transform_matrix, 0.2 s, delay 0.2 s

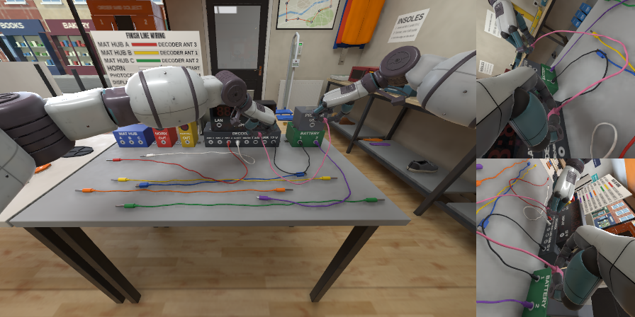R 896 -351 173, 46 -1 -89, 18 98 8, 2, tips 24 42 132, 27 73 135, 8 56 79. L 875 -88 118, 46 1 -89, -17 98 -7, 2, tips 24 -42 133, 27 -73 135, 9 -56 79. Base. Head 0 33. Camera 267 0 398, 84 0 -55, 0 -100 0
right matrix: -0.867 0.179 0.465 0.896 0.196 0.980 -0.010 -0.351 -0.457 0.082 -0.885 0.173; gripper: 0.002; thumb: 0.024 0.042 0.132; index: 0.027 0.073 0.135; middle: 0.008 0.056 0.079
left matrix: -0.871 -0.166 0.462 0.875 -0.181 0.983 0.014 -0.088 -0.456 -0.071 -0.887 0.118; gripper: 0.002; thumb: 0.024 -0.042 0.133; index: 0.027 -0.073 0.135; middle: 0.009 -0.056 0.079
base: 0.000 0.000 0.000
head: 0.000 0.577

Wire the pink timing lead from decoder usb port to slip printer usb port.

right matrix: -0.887 0.050 0.459 0.937 0.085 0.995 0.054 -0.351 -0.454 0.087 -0.887 0.174; gripper: 0.000; thumb: 0.026 0.055 0.126; index: 0.029 0.060 0.128; middle: 0.008 0.056 0.078
left matrix: -0.886 -0.040 0.462 0.933 -0.075 0.996 -0.058 -0.129 -0.458 -0.086 -0.885 0.088; gripper: 0.000; thumb: 0.026 -0.054 0.127; index: 0.029 -0.061 0.129
